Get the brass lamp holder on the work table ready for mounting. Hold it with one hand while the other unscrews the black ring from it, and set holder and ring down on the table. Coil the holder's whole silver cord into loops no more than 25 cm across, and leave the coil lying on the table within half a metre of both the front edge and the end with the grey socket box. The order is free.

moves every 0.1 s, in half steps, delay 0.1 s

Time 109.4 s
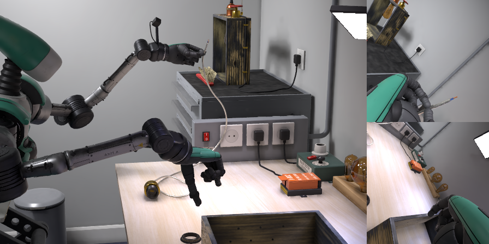C514 R514628588533594507557474578048t515504625i515590625m507543574r491540566l479539559e408603540 L519572781595516472472500404000t517463607i519448608m506455563r490457556l478458551e406625777

L492412525498502493500t502488493i503512492
L491406498498510499500t501490494i502510493
L489412467498512499500t501491495i502509494e528448490
L492426437498506499500t501492496i502508495e530458484
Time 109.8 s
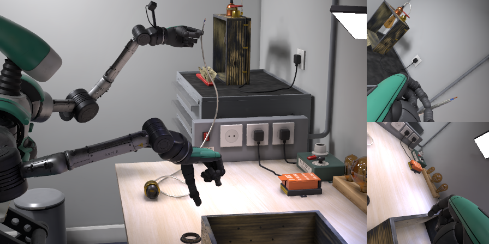C514 R514628588533594507557474578048t515504625i515590625m507543574r491540566l479539559e408603540 L518556784595510471471499404000t517463607i519448609m506455563r490457556l478458551e410617776

L495442418498496496500e535470475
L498454408498492496500
L497454404498494496500
L495460405497500497500
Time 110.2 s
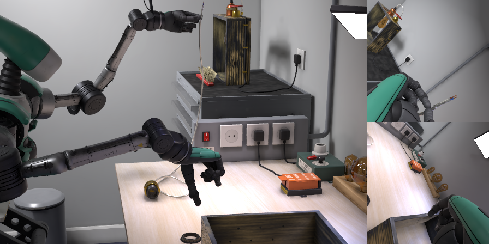C514 R515628588533594507557474578048t515504625i515590625m507543574r491540566l479539559e408603540 L516541766596507472472498404000t517463607i519448609m506455563r490457556l478458551e420609769

L495464405497506497500
L500472409498514499500e525480471
L507482413498524499500e518486476
L518498428497532500500t501491495i502509494e513498482
